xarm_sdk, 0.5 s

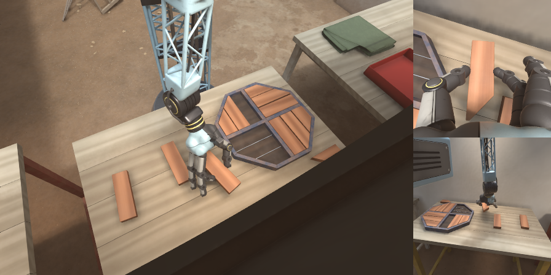R 742 -1 889, 58 29 -76, 48 -87 3, 49, tips 0 -37 175, 30 95 176, 0 35 177, -30 98 175. Base. Camera 983 -105 1586, -47 12 -88, 22 97 1
arm.set_servo_cartesian([741.6, -0.6, 889.1, 178.0, -40.2, 30.3])
arm.set_gripper_position(274)
arm.move_thumb(0.0, -37.4, 175.3)
arm.move_index(30.3, 95.3, 176.3)
arm.move_middle(0.0, 35.0, 177.5)
arm.move_ring(-30.3, 98.4, 175.2)
base.move(0.0, 0.0, 0.0)

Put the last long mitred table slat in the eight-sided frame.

arm.set_servo_cartesian([719.8, 54.5, 889.7, 178.5, -40.0, 52.0])
arm.set_gripper_position(192)
arm.move_thumb(0.0, -11.2, 167.3)
arm.move_index(30.3, 95.5, 176.3)
arm.move_middle(0.0, -4.2, 163.3)
arm.move_ring(-30.3, 98.0, 175.4)
base.move(0.1, 0.0, 0.0)
